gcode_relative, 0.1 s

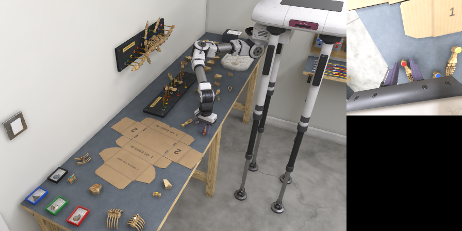R 311 569 23, 0 0 -100, 99 -12 0, 30. Base. Camera -130 1753 1062, 38 -71 -60, -89 -46 -1

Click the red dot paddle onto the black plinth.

G91 G1 X-0.1 Y-0.1 Z-3.0
